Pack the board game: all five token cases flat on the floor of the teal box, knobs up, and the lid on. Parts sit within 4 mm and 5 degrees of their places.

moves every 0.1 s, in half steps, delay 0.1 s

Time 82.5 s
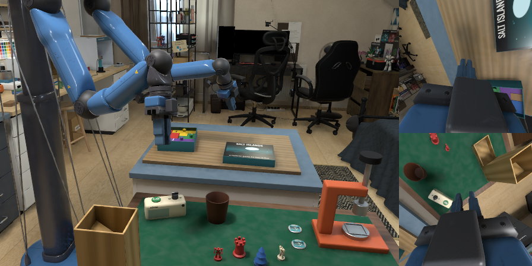C519 R483583474509593464462470412018e414567521 L545595622536585538440552439003e448551624

R581492590486446507500 L566468479509570484500
R581494590487446506500 L565470478508570483500
R582494589486448505500 L562472477503568483500
R584492588484448501500 L556472479502564484500
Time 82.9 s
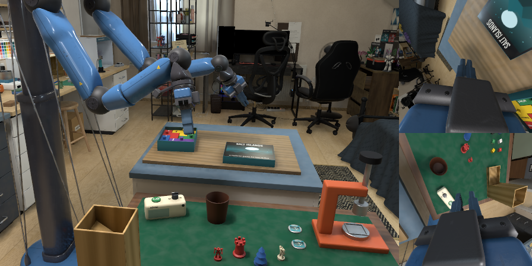C519 R502582494519590460502459409018e421565529 L560588617560578517425563480003e448552627

R582492589486448500500 L546476483500552486500
R583492591484448498500 L536482485498540489500
R582492589483446497500 L523488491497528492500
R582492589485446496500 L514490495498516494500
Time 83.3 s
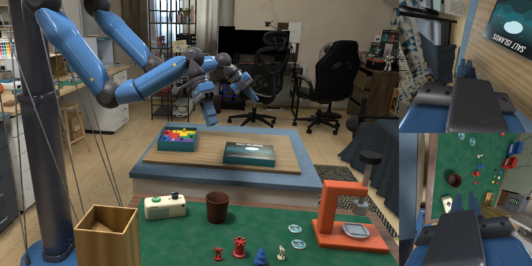C519 R518580511532585459532450420018e426562535 L569584614569572495428569506003e450551630

R582492589487448495500 L504494499499506498500
R582492589486448493500
R582492589486446490500 L499500498
R583492591488446489500
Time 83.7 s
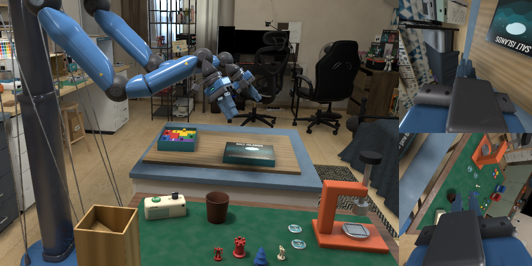C519 R536579531550580466558440445018e431558542 L571583613570571490430570510003e451550632

R578492587489450488500
R571492580490454490500
R559494566493460490500
R548494549496470491500
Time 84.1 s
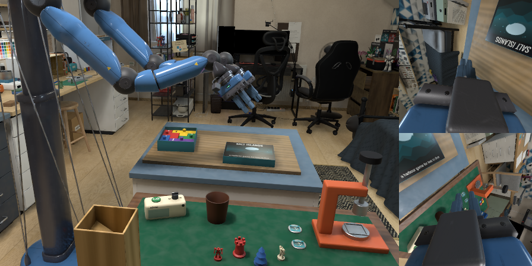C519 R555577553567572483569431479018e439550548 L571583613570571490430570510003e451550632

R531496532498480494500
R517496518499488496500
R506498505501494497500
hold
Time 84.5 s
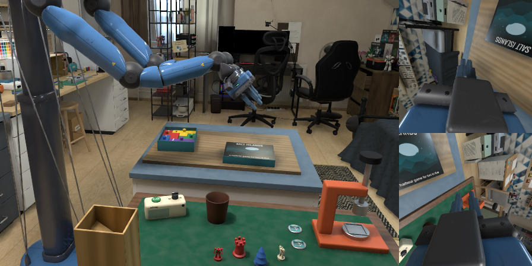C519 R561577559572569491568428490018e441548548 L571583613570571490430570510003e451550632

hold
hold
hold
L497498502
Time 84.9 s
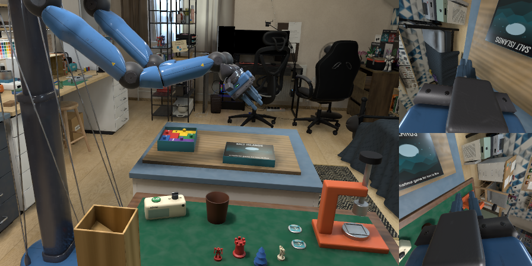C519 R561577559572569491568428490018e441548548 L571583613570571490430570510003e451550632

hold
R500498500
hold
hold
hold
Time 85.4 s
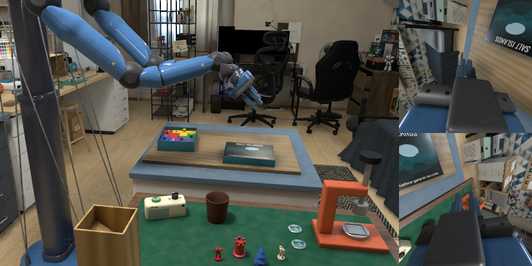C519 R561577559572569491568428490018e441548548 L570583613570571490430570510003e451550632

R500504500 L498504501
R500514500e500514500 L498514501e498516501
R500526500e500530500 L500526500e500530500
R500538500e500540500 L500536500e500540500
R500546500e500542500 L502546499e500542500
